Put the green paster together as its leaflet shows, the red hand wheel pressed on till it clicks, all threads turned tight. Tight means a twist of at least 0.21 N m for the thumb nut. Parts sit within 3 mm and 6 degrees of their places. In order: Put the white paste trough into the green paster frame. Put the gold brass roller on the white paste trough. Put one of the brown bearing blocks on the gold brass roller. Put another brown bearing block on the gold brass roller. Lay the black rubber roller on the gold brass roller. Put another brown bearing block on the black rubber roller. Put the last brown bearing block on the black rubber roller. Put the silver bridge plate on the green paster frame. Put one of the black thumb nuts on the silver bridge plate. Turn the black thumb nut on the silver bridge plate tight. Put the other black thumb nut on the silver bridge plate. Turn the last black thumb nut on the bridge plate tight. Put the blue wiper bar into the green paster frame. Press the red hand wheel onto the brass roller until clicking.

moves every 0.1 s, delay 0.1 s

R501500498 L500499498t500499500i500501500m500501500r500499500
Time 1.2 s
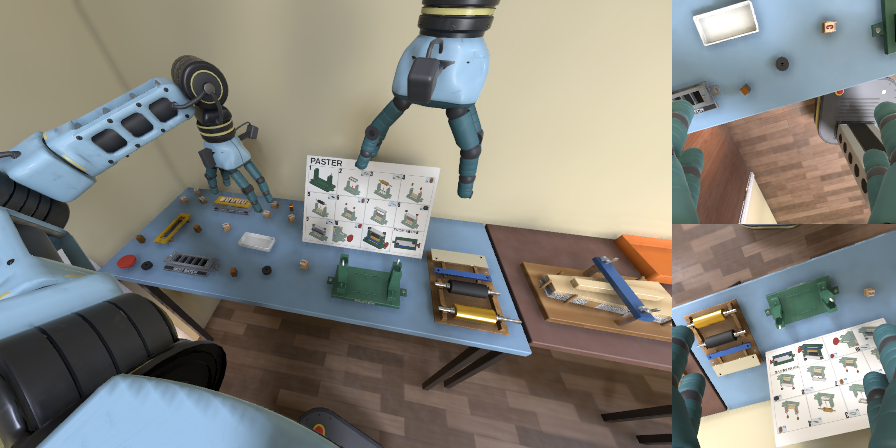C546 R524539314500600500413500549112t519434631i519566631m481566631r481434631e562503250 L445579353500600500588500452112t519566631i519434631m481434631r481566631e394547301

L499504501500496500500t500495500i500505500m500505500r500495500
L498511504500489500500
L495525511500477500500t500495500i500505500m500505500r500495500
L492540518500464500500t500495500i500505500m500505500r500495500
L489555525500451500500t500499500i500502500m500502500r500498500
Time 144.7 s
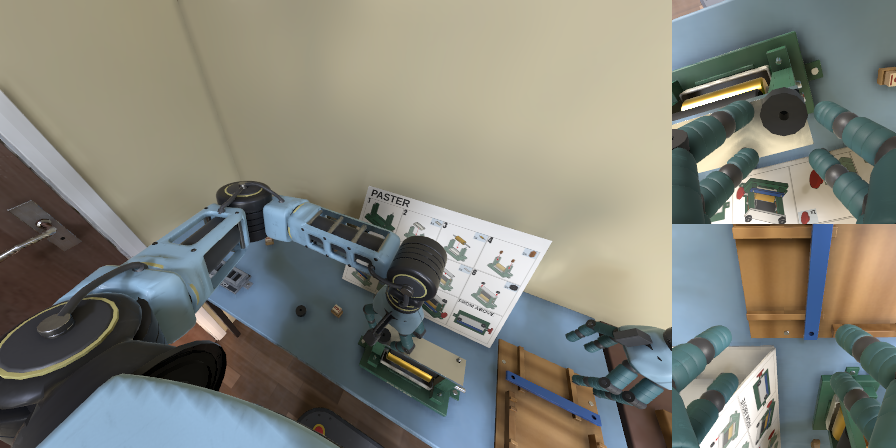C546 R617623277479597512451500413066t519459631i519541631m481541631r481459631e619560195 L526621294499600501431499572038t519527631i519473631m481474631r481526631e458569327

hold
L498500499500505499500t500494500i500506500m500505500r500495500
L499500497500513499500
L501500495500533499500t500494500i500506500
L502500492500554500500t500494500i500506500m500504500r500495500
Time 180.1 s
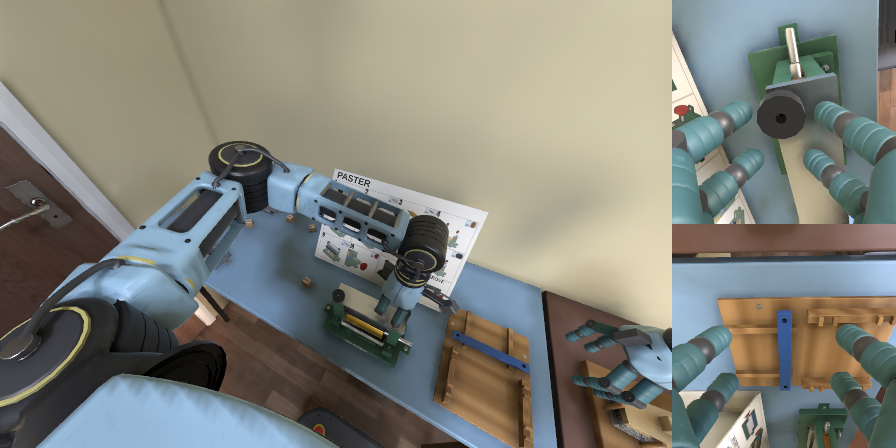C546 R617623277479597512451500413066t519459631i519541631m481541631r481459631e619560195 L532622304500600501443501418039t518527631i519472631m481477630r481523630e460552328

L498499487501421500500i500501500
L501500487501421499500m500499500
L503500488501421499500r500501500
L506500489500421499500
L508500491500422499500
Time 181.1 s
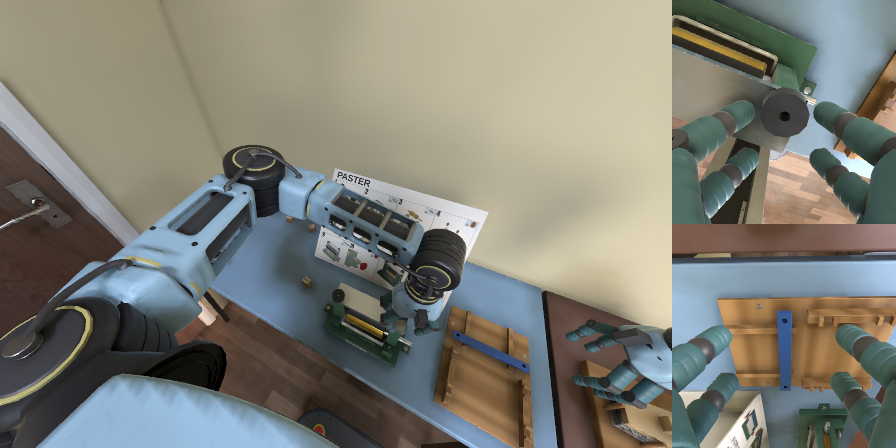C546 R617623277479597512451500413066t519459631i519541631m481541631r481459631e619560195 L535621297500600501600500499037t518527631i519473631m481474631r481527631e466554327

L509500506501421500500
L508500508501422499500
L506500509501422499500
L503499511501421499500
L500499512500421499500
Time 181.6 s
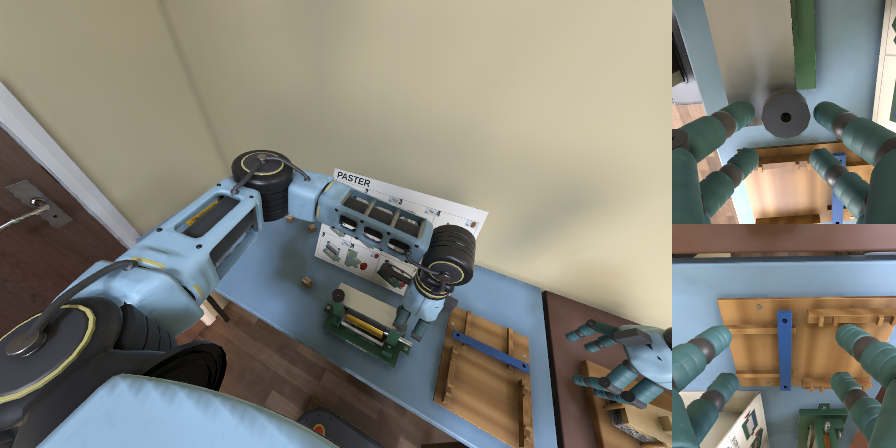C546 R617623277479597512451500413066t519459631i519541631m481541631r481459631e619560195 L539621299500600501557500582037t518527631i519473631m481474631r481527631e469555326

L498499513500421499500
L495500512500422499500
L493500510501422500500e493499502
L493500508501434500500
L494499505500457500500
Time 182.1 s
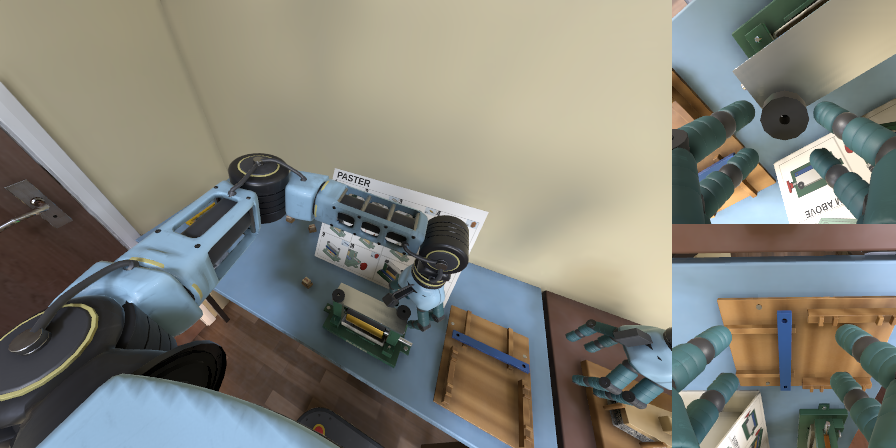C546 R617623277479597512451500413066t519459631i519541631m481541631r481459631e619560195 L539621304500600500445500584037t518527631i519473631m481474631r481527631e467557327

hold
hold
hold
L499500499
hold
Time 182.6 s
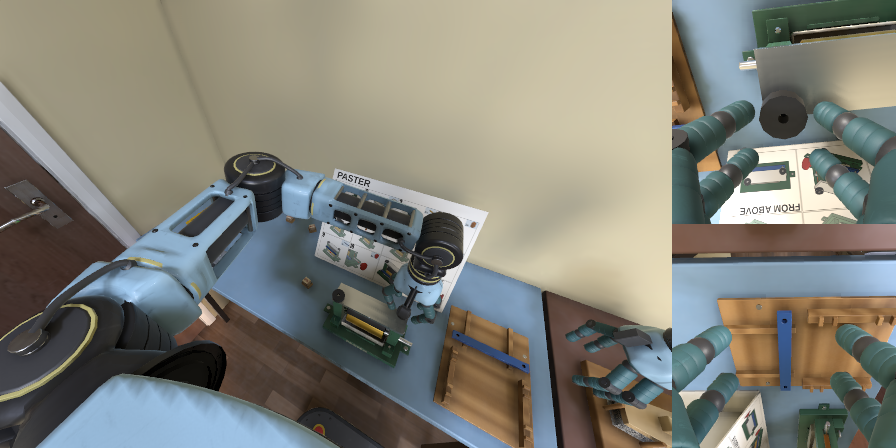C546 R617623277479597512451500413066t519459631i519541631m481541631r481459631e619560195 L538621306500600500418500558037t518527631i519473631m481474631r481527631e465556327

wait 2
L499498499500505499500t500490500i500505500m500509500r500490500
L501498499500513499500
L503498496500533499500t500495500i500505500m500504500r500495500
L505499493500554500500t500501500i500505500m500504500r500496500
L505499490500569500500i500505500
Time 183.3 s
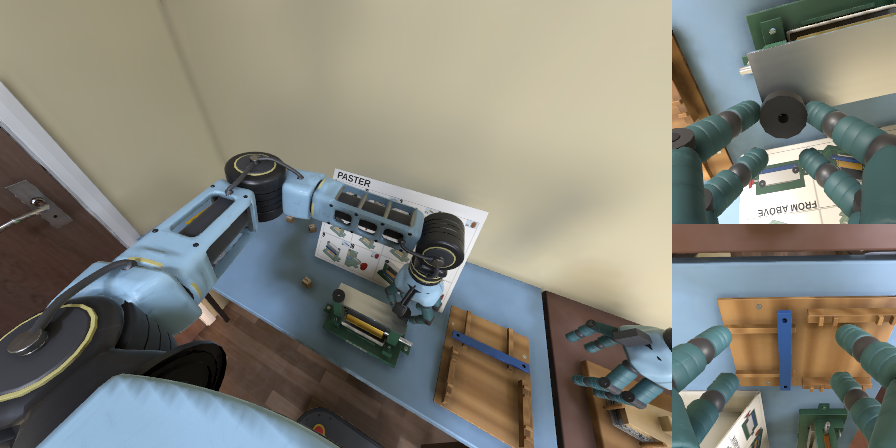C546 R617623277479597512451500413066t519459631i519541631m481541631r481459631e619560195 L539621305500600500432500573026t518520632i519478631m481481631r481519631e466556327

L503499488500576500500t500495499i500504499m500503499r500496499
L500499487500579500500t500488496i500511496m500511496r500488496
L498500487500580500500t500483494i500520492m500518492r500481492
L495500487500581500500t500482493i500522490m500518491r500481491
L493499487500581500500i500523490m500513494
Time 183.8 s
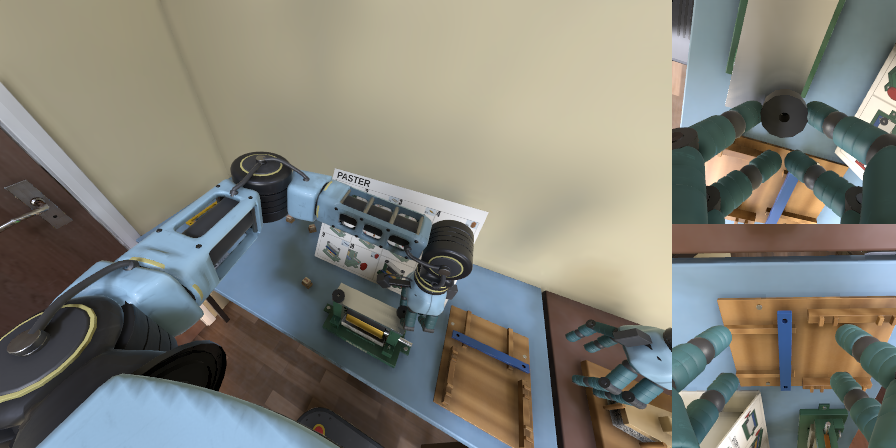C546 R617623277479597512451500413066t519459631i519541631m481541631r481459631e619560195 L540621300500600500529500596024t519520631i519480631m481493627r481506627e468556326

L490499489500580500500m500509496r500491495
L488499491500580500500i500522491e494494502
L487499494500580500500
L486499496500580500500
L486499499500580500500
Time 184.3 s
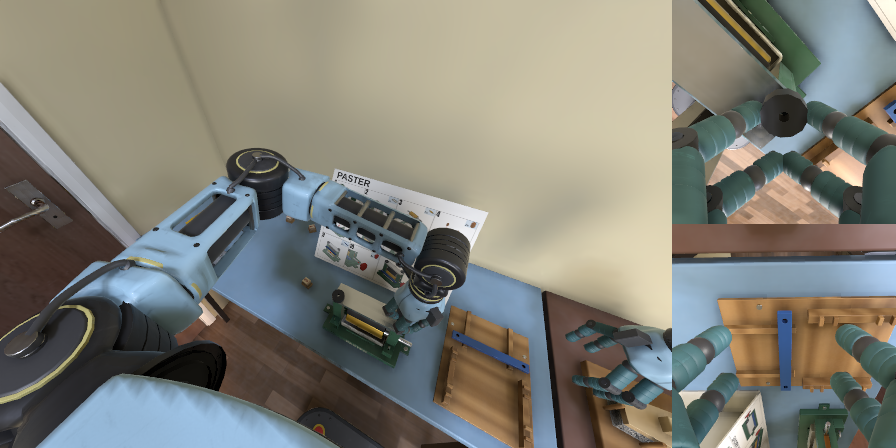C546 R617623277479597512451500413066t519459631i519541631m481541631r481459631e619560194 L536621297500600500599500517023t519519631i519480631m481494626r481505627e467555327

L486499502500580500500
L487499505500581500500
L488499507500581500500
L490499509500581500500
L493499511500580500500
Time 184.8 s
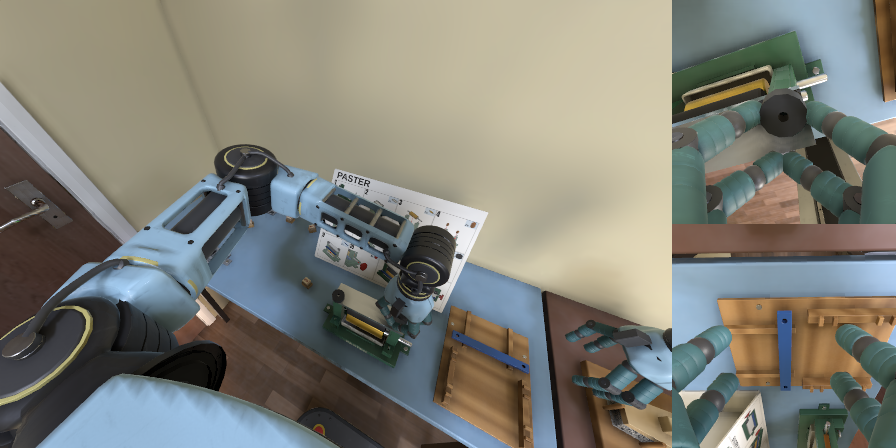C546 R617623277479597512451500413066t519459631i519541631m481541631r481459631e619560195 L532621299500600500559500419023t519519631i519480631m481494626r481505627e462554328

L496499512500580500500
L498499512500580500500e497494500
L501499512500581500500e500496500
L504499511500581500500e504496499
L507499510501581500500
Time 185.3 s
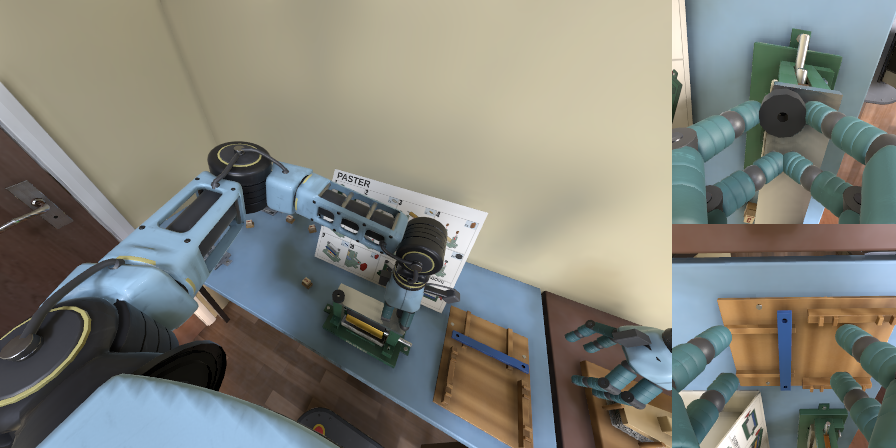C546 R617623277479597512451500413066t519459631i519541631m481541631r481459631e619560195 L531622303500600500465500406023t519519631i519480631m481494626r481505627e460553328

L509499508500581500500
L510499505500580500500
L510499502500576500500
L508499501500556500500i500524490
L504499500
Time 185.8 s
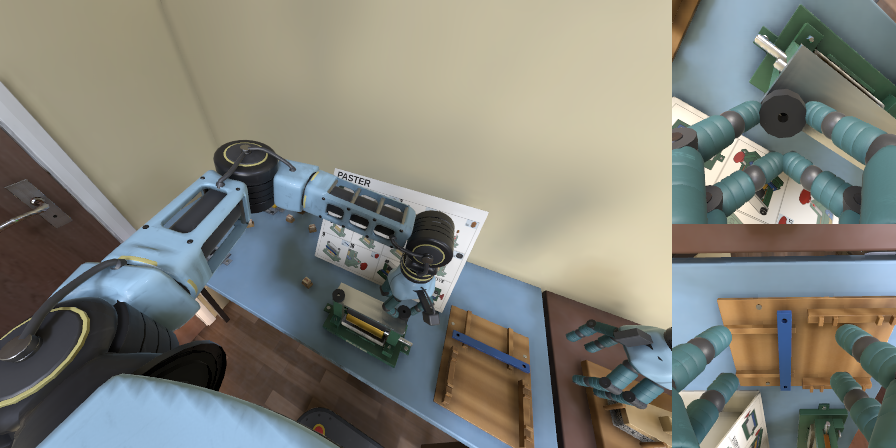C546 R617623277479597512451500413066t519459631i519541631m481541631r481459631e619560195 L535621306500600500400500498023t519519631i519480631m481494626r481505627e463552328

L501499499500514500500
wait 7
L499498499
hold
hold
L497498499500488499500t500492498i500512496m500505498r500495498
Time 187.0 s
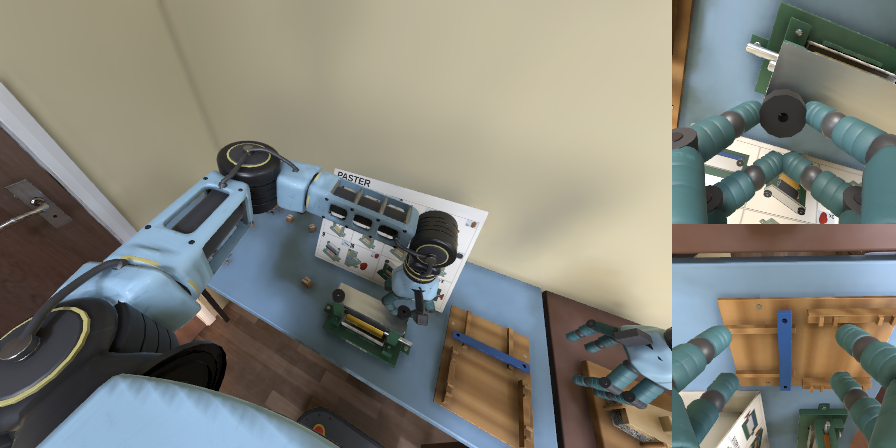C546 R617623277479597512451500413066t519459631i519541631m481541631r481459631e619560195 L536621306500600500401500517023t519519631i519480631m481494626r481505627e464552328

L495498499500475499500t500499500i500499500m500501500r500501500
L492498499500455500500t500502500i500498500m500498500r500502500
L490499497499439500500t500504500i500496500m500496500r500504500
L488500495499428500500t500507500i500493500m500488502r500512502e494499501
L488500493500424500500t500507500i500495500m500486503r500515503e494499501
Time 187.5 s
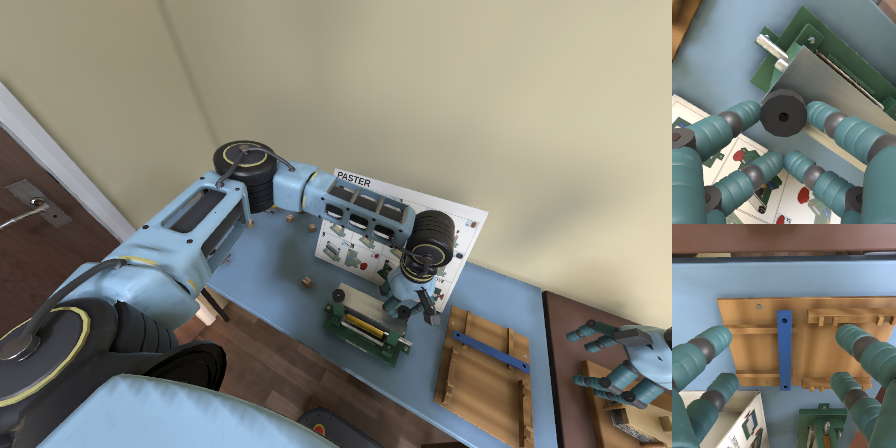C546 R617623277479597512451500413066t519459631i519541631m481541631r481459631e619560195 L535621306500600500403500477028t518521631i519478631m481492627r481508627e462552328

L490500491500422500500t500503500i500498500m500487503r500514503e495498501
L491500490500422500500m500490502r500510502
L494499489500421500500
L497499487500421500500m500496501
L500499487500421500500r500502501
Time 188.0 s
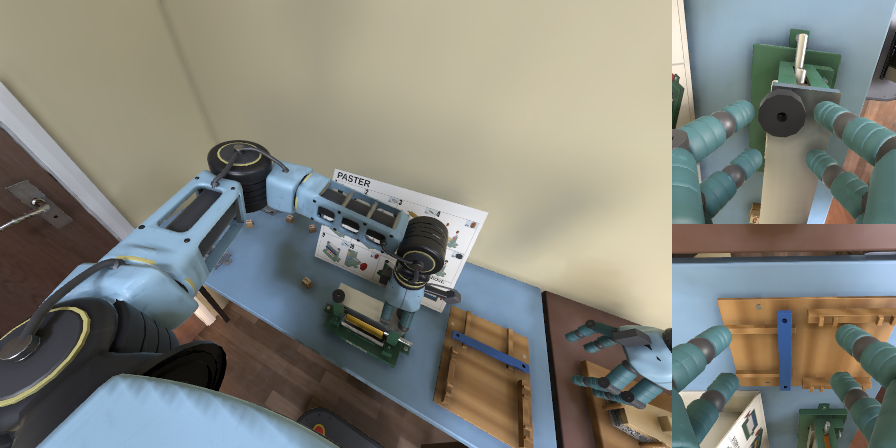C546 R617623277479597512451500413066t519459631i519541631m481541631r481459631e619560195 L531621303500600500472500404038t518527631i519473631m481476630r481524630e460552329

L502500487500421500500
L504500489500421500500
L507500490500421500500e511501498
L509499492500421500500
L510499494500421500500
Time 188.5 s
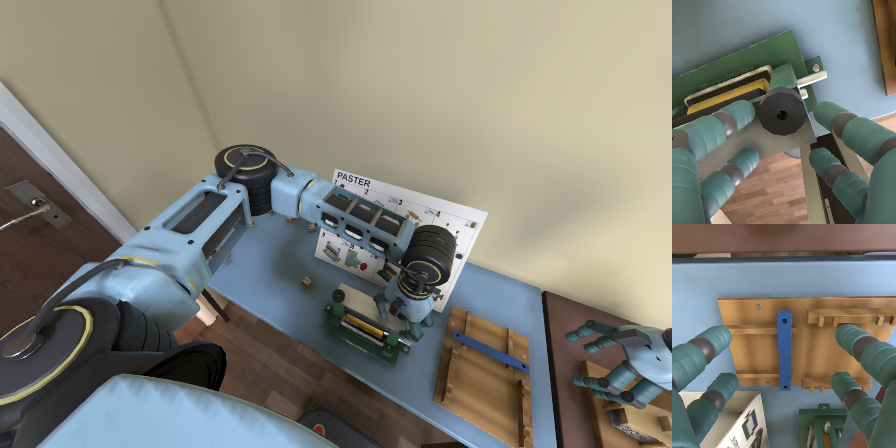C546 R617623277479597512451500413066t519459631i519541631m481541631r481459631e619560195 L532621298500600500572500430037t518527631i519473631m481474631r481526631e463554328

L511499497500421500500
L511500500500422500500
L510500502501422500500
L510500505501421500500
L509499507501421500500
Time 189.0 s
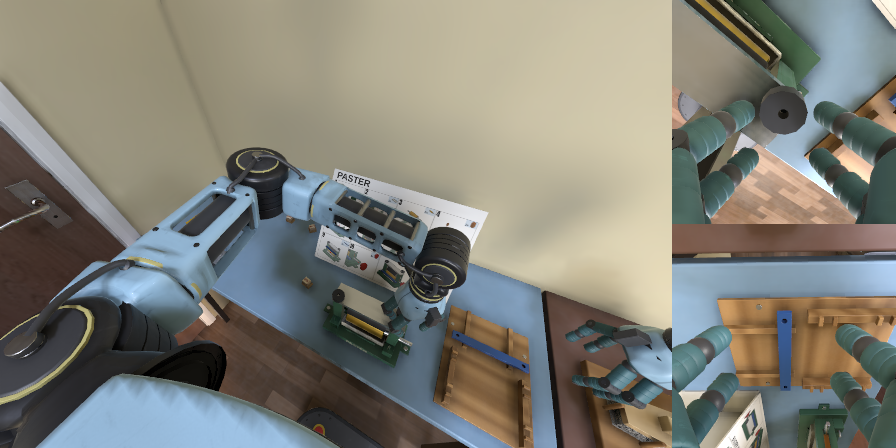C546 R617623277479597512451500413066t519459631i519541631m481541631r481459631e619560195 L537621297500600499598500520037t518527631i519473631m481474631r481526631e467554327

L507499509500421499500
L504499511500421499500e500500500
L501500512500421499500
L499500512500422500500
L497500511500422500500
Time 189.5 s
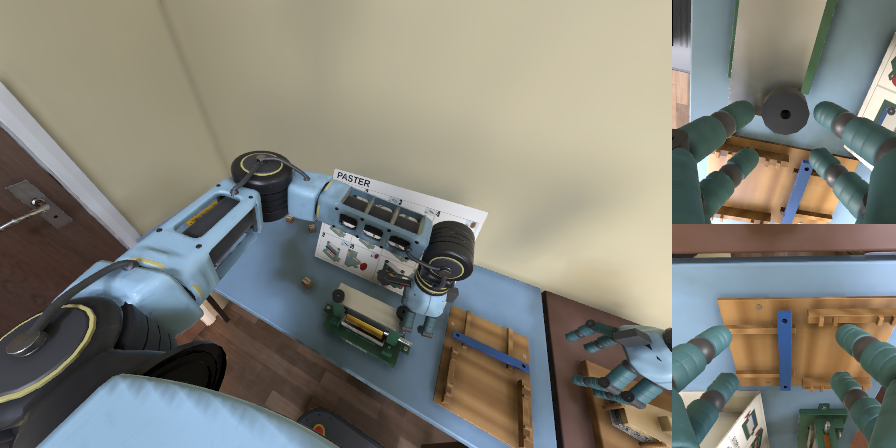C546 R617623277479597512451500413066t519459631i519541631m481541631r481459631e619560195 L540621301500600500517500599037t518527631i519473631m481474631r481526631e468555326

L494499510500422500500
L492499509500425500500
L493499507500445500500
L495500504500468500500
hold
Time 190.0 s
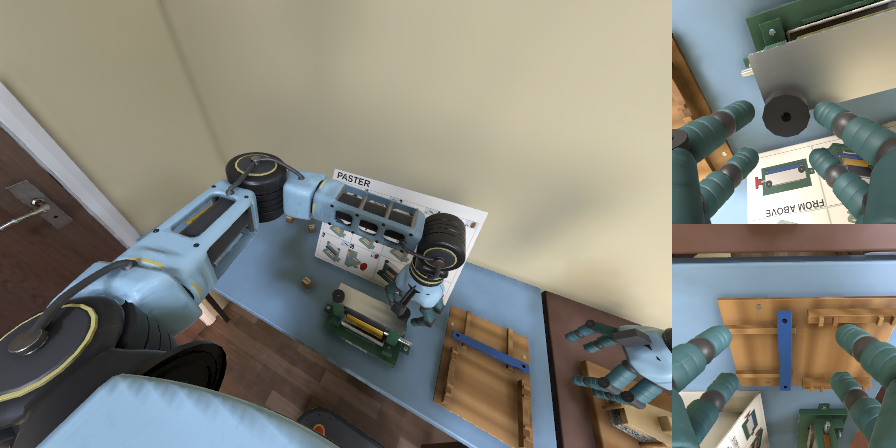C546 R617623277479597512451500413066t519459631i519541631m481541631r481459631e619560195 L539621305500600500430500571037t518527631i519473631m481474631r481526631e466556327

hold
hold
hold
hold
L499499499500505500500t500495500i500505500m500505500r500494500
L499500498500513500500
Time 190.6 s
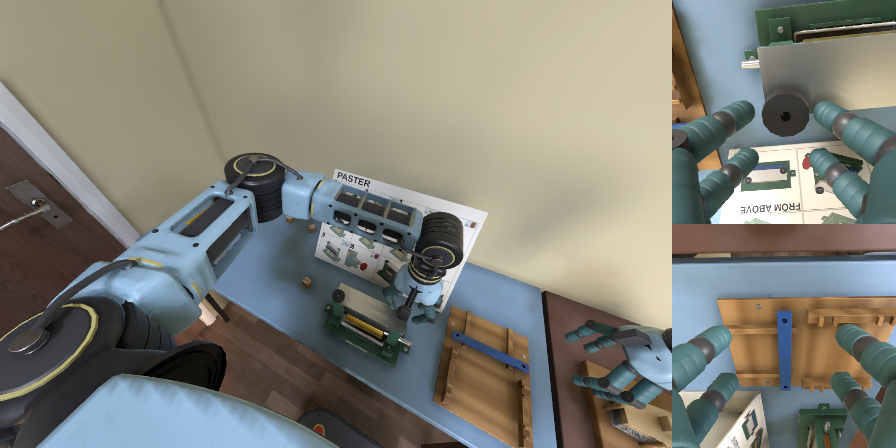C546 R617623277479597512451500413066t519459631i519541631m481541631r481459631e619560195 L538621306500600500418500557037t518527631i519473631m481474631r481526631e465557327

L502500496500534500500t500495500i500505500r500494500
L504500493500554500500t500495500i500505500m500505500r500494500
L504500490500570500500t500495500i500505500m500504500
L503499488500577500500t500499500i500501500m500504500e508495498
L501500487500579500500t500494498i500509497m500507498r500492497
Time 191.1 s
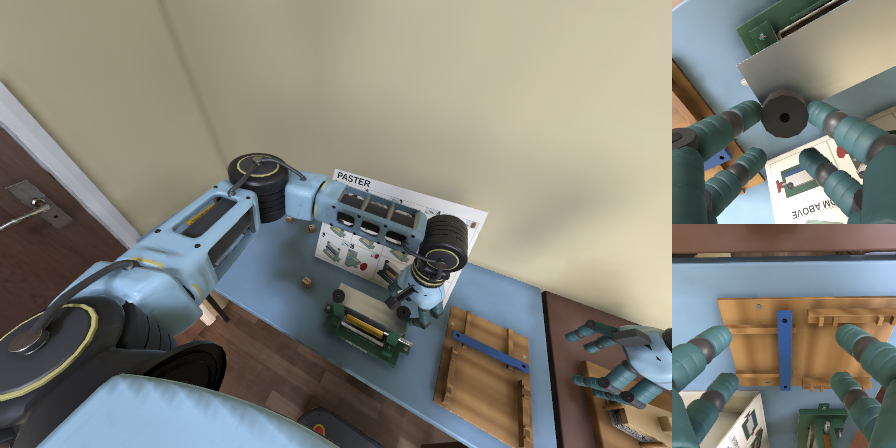C546 R617623277479597512451500413066t519459631i519541631m481541631r481459631e619560195 L539621304500600500446500584027t519521631i519479631m481480631r481519631e467556327

L498500486500580500500t500488495i500518493m500514494r500485493
L495500487500580500500t500484493i500524490m500519491r500480490
L493499488500580500500m500515493
L490499489500580500500i500522491m500508496r500492496
L488499491500581500500t500485495
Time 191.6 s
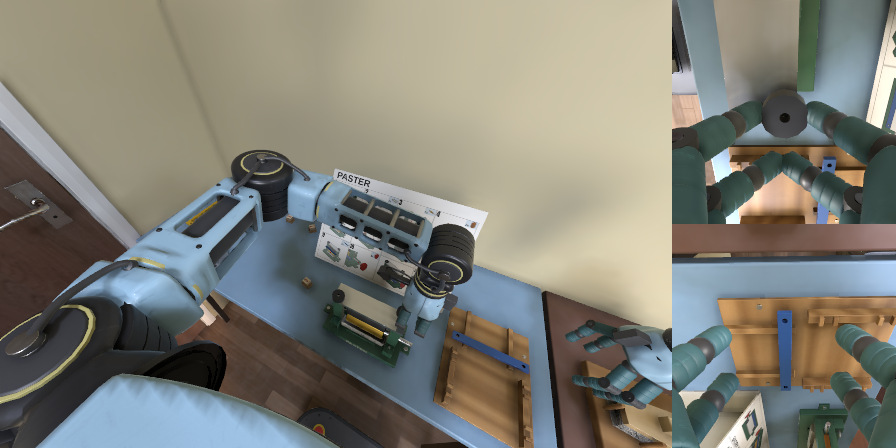C546 R617623277479597512451500413066t519459631i519541631m481541631r481459631e619560195 L539622299500600500558500581023t519520630i519481631m481493626r481505626e468555326

L487499493499581500500
L486499496499581500500
L486499499500580500500
L486499502500580500500
L487499504500580500500e489495503
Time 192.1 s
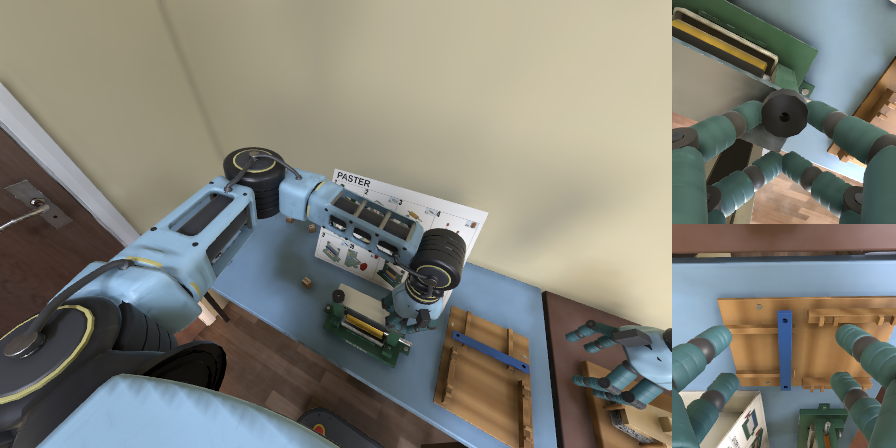C546 R617623277479597512451500413066t519459631i519541631m481541631r481459631e619560194 L535622297500600500599500484023t519519631i519481631m481493626r481505626e465554327

L488499507500581500500e489494502
L490499509500581500500
L493499510500581500500
L495499511500581500500
L498499512500580500500
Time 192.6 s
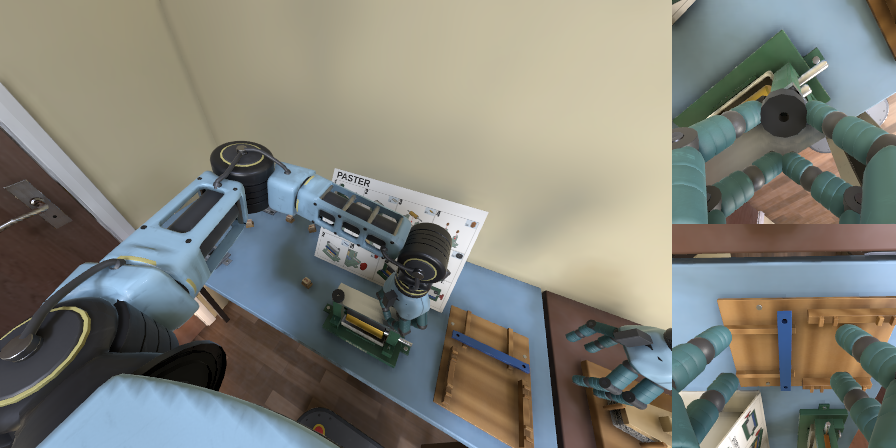C546 R617623277479597512451500413066t519459631i519541631m481541631r481459631e619560194 L531621300500600500530500405023t519519630i519480631m481493626r481505626e461552328

L501499512500580500500
L503499511500580500500
L506499509500581500500
L508499507500581500500e509496498
L510499505500581500500
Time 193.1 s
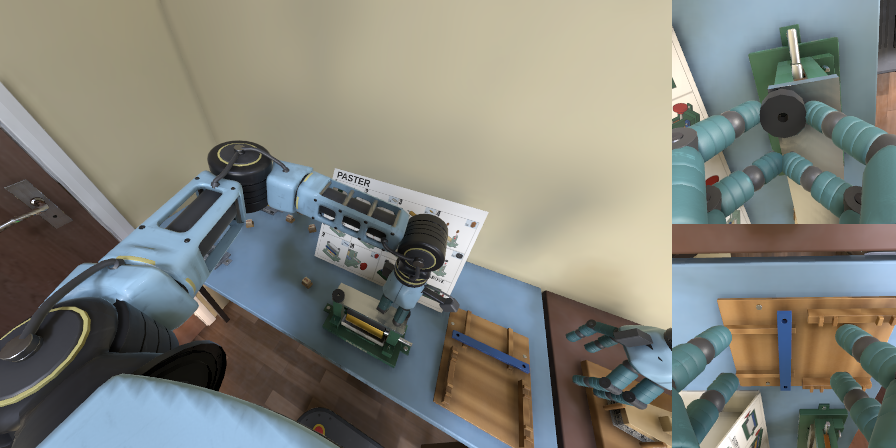C546 R617623277479597512451500413066t519459631i519541631m481541631r481459631e619560195 L532621305500600500436500423023t519519630i519480631m481493626r481505626e460552328

L510499503500577500500t500487495i501524490
L507499501500556500500
L504499500500532500500
hold
Lt499491497i501517494m500501500r500498500
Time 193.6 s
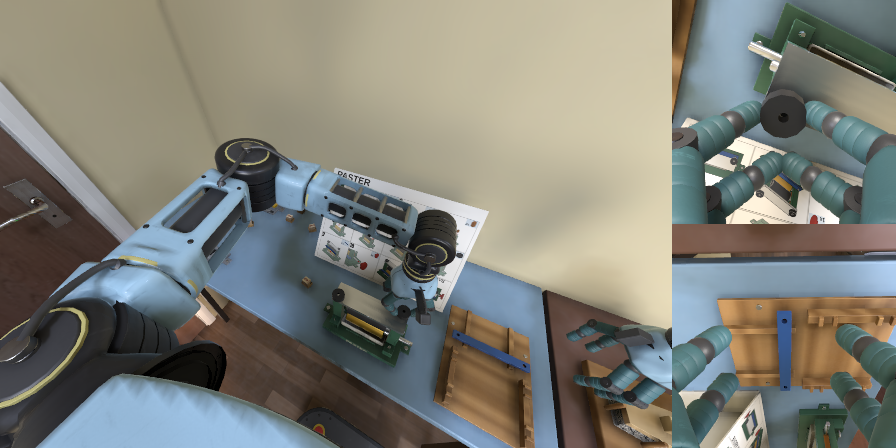C546 R617622277479597512451500413066t519459631i519541631m481541631r481459631e619560195 L536621306500600500401500513023t519519630i519480631m481493626r481505626e464551328

Lt499495499i501511497m500496502r500504502
Li501511497
Li501511496
L497499500500494500500t500497499i501506498m500499500r500500501
L495499500500483500500t500499500i500500499m500502499r500498499
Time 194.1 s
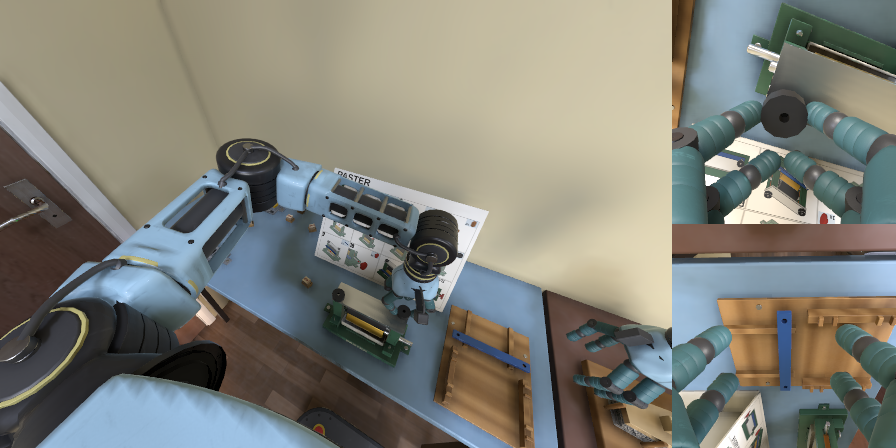C546 R617622277479597512451500413066t519459631i519541631m481541631r481459631e619560195 L536621306500600500401500517024t518520631i519480631m481490628r481508628e464551328

L492499500501466500500t500502500i500498500m500500499r500500499
L490499499501448499500t500504500i500496500m500497500r500503500
L488500497500434499500t500508500i500493500m500489502r500513502
L488500495500426499500t500504500m500487503r500515503
L489500492500422500500i500498500m500488503r500514503
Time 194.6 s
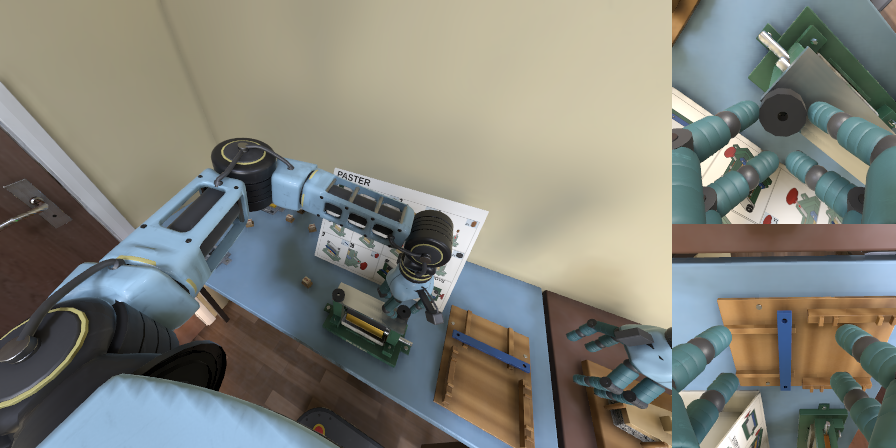C546 R617622277479597512451500413066t519459631i519541631m481541631r481459631e619560195 L534621306500600501405501469033t518524631i519476631m481487628r481511628e462551328

L491499490500421500500m500492502r500509502
L493499488500421500500m500495501e500498500
L495500487500421499500r500503501
L498500487500421499500
L501500487500421499500
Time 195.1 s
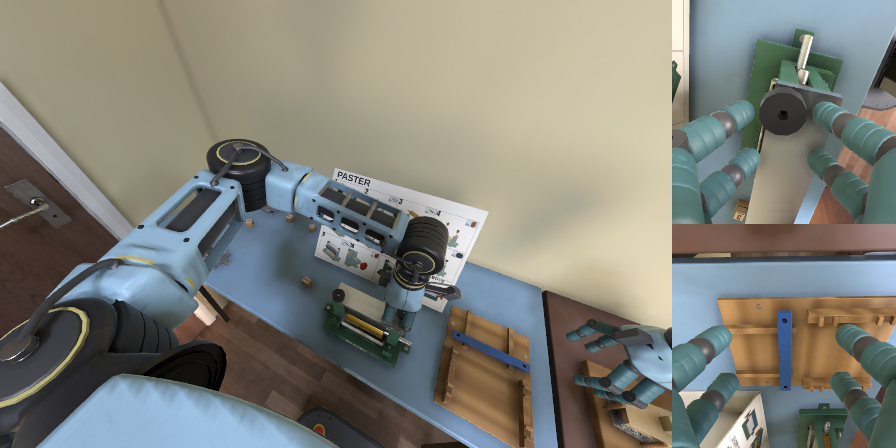C546 R617623277479597512451500413066t519459631i519541631m481541631r481459631e619560195 L531621303500600501482501402037t518526631i519473631m481475631r481525631e460552328

L503499488500421500500m500499500r500501500
L505500489500422500500
L508500491500422500500
L510500493500421499500
L511499495500421499500e513501497
